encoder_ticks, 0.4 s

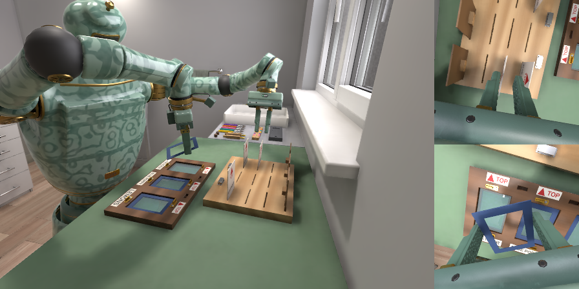R joints 132 3 -100 98 136 -82 68, 447 90 121, -2 16 -99, 72 -69 -12, 75. L joints 106 55 -69 89 137 -112 -1, 606 286 155, 11 -34 -93, -96 -30 -1, 21. Torso joints 144. Base. Camera 926 -443 377, -53 78 -34, 82 57 2
3545,2079,905,3164,3591,1116,2826,75,3257,2676,1259,3062,3609,777,2037,21,144,0,0,2048

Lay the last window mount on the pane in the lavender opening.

3594,1927,821,3115,3691,1134,3094,72,3248,2676,1258,3063,3596,784,2035,21,144,0,0,2048
